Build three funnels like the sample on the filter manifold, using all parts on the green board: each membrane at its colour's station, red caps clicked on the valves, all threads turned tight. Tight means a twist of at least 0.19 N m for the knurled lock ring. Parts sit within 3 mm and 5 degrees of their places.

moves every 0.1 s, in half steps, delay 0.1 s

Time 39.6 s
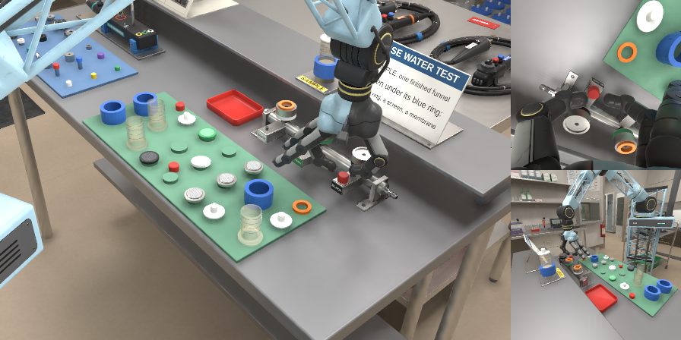C537 R548677484501600501405501532024t500475658i530621660m500523660r470623659e492529419

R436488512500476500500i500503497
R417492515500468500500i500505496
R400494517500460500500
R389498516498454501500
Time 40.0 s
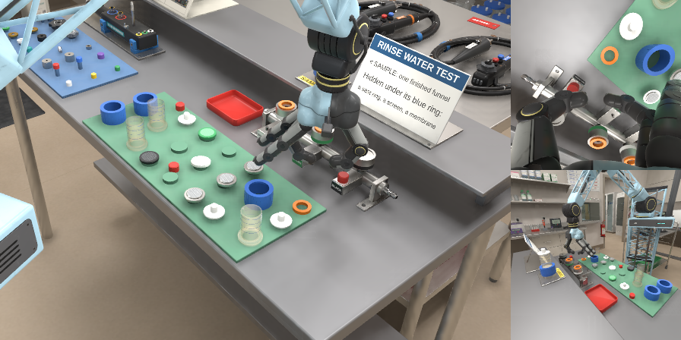C537 R536674486501600501401500516025t500475658i530620661m500523660r470625657e488524418

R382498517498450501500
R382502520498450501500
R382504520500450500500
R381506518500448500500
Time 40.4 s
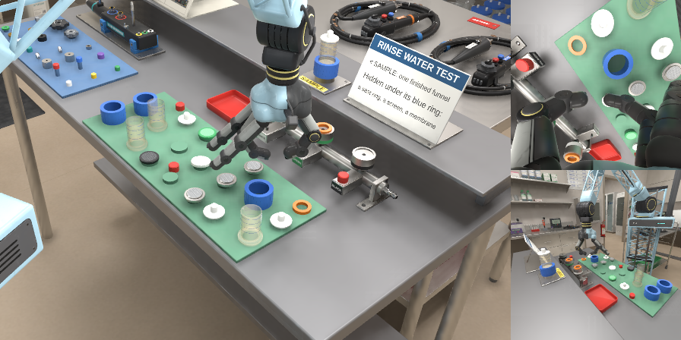C537 R513674490501600500402501482025t500475658i530623658m500523660r470625657e481518421

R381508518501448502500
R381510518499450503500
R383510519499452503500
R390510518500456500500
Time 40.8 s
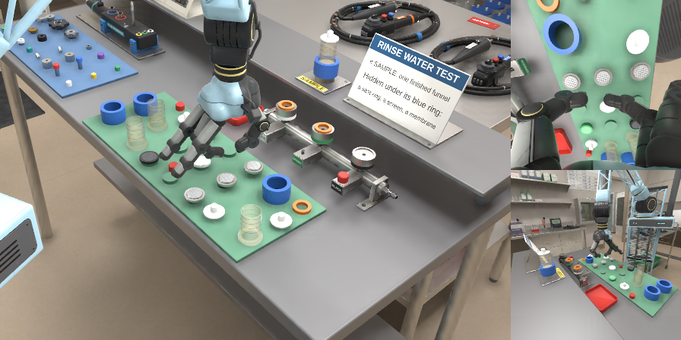C537 R489676495500600501414501449025t500475658i530623658m500523660r470625657e475514426

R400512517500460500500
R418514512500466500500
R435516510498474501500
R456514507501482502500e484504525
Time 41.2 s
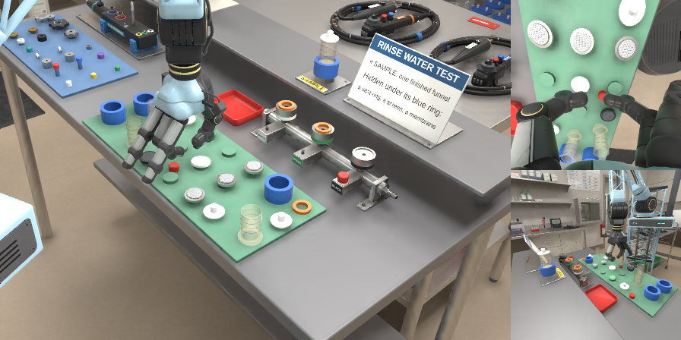C537 R469678498501600501432501426025t500475658i530623658m500523660r470625657e469513433

R471516504501490502500e491506521
R485516501
R494514501500498500500
R500510500
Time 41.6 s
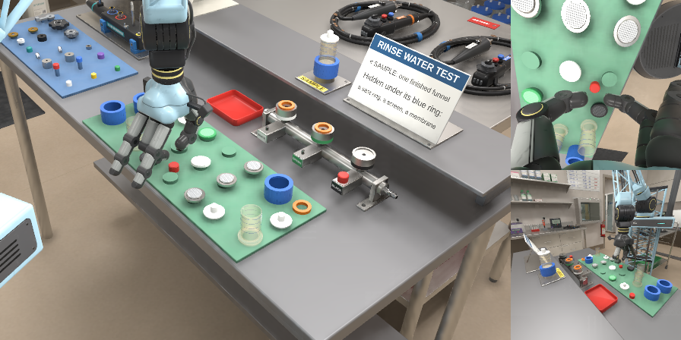C537 R462681499500600501439501421025t500475658i530623658m500523660r470625657e467514437

hold
hold
hold
R501510502
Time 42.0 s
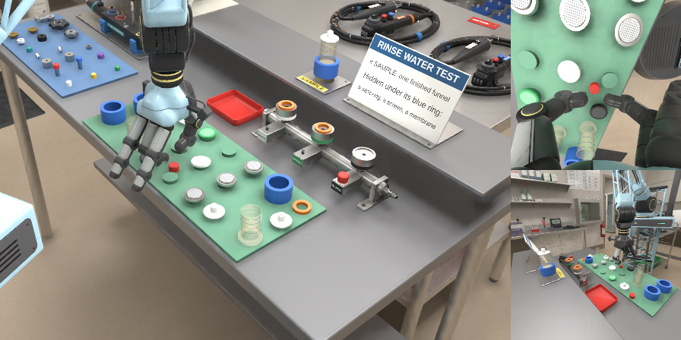C537 R462683499500600501440501420025t500475658i530623658m500523660r470625657e467515438

R501522502
R501530502
R500528500
R500520500
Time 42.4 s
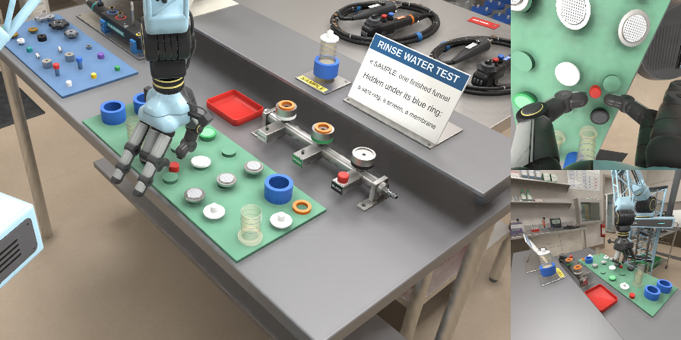C537 R462687500500600501440501420025t500475658i530623658m500523660r470625657e468518441

R500512500t500502500m500498500
R502506499t500505500m500495500
hold
Rt500504500m500495500
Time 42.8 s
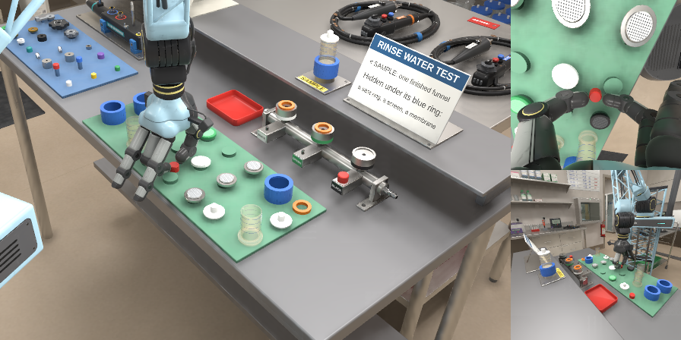C537 R462690500500600501440501420020t500477658i530623658m500520660r470625657e468519443

Rt500503500m500495500
Rt500498500m500499500
Rt500500499i500500499m500497498r500499501
Rt500501498i500496503m500495497r500495505
Ri500493506r500491507
